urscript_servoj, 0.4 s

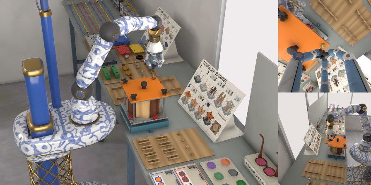R joints 23 21 51 92 -17 75 21, 487 122 279, 0 0 -100, 99 17 0, 24, tips 0 -21 146, 16 9 146, -17 10 145. Torso joints 540. Base. Camera -224 -1748 1349, 27 80 -53, 95 -32 0
servoj([0.4055, 0.3729, 0.8919, 1.6015, -0.3004, 1.3114, 0.3603])
rq_move(212)
set_thumb([0.000, -0.021, 0.146])
set_index([0.016, 0.009, 0.146])
set_middle([-0.017, 0.010, 0.145])
set_torso([0.540])
set_base([0.000, 0.000, 0.0000])

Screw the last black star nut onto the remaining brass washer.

servoj([0.5005, 0.4391, 1.0347, 1.6518, -0.3945, 1.2761, -0.2454])
rq_move(239)
set_thumb([0.000, 0.002, 0.135])
set_index([-0.008, -0.010, 0.129])
set_middle([0.007, -0.007, 0.130])
